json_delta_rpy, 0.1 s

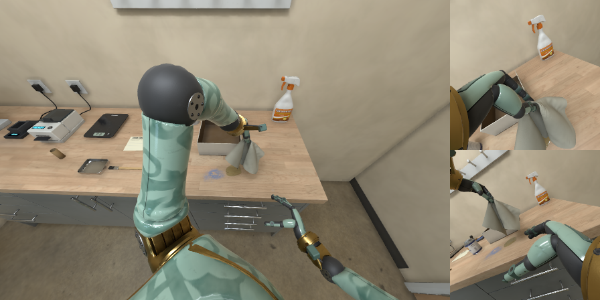R 346 83 80, -36 90 -26, 93 37 0, 81, tips 13 -10 103, 18 87 105, 3 89 105. L 444 295 205, 26 -22 -94, -71 -71 -3, 0, tips 13 -23 104, 16 -32 101, 5 -38 53. Camera 110 58 602, 44 48 -76, 73 -68 0

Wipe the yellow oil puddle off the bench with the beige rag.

{"right": {"position": {"x": -0.3, "y": 0.1, "z": 0.1}}, "left": {"position": {"x": -11.6, "y": 6.0, "z": -16.8}, "rotation": {"roll": 0.0, "pitch": 0.0, "yaw": -1.2}}}
